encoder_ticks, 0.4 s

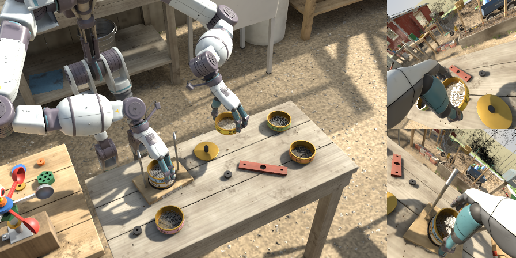R joints 79 39 -96 113 27 -74 88, 620 -47 877, 0 0 -100, 100 0 0, 116, tips 22 -10 153, 34 125 155, 9 126 154. L joints 37 49 -39 120 19 -89 67, 616 271 927, 1 1 -100, -93 -37 -1, 94, tips 22 -2 154, 33 -116 155, 9 -117 154. Torso joints 547. Base. Camera 1568 -449 2088, -61 36 -71, 55 83 -5
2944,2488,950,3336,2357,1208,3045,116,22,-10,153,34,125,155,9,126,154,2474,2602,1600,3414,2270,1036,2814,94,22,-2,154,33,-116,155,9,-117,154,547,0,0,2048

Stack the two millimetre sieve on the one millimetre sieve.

2942,2510,941,3471,2263,1084,3129,119,22,-14,152,34,130,154,9,131,154,2571,2532,1579,3454,2306,929,2771,79,23,-40,152,32,-98,156,9,-95,152,547,0,0,2048
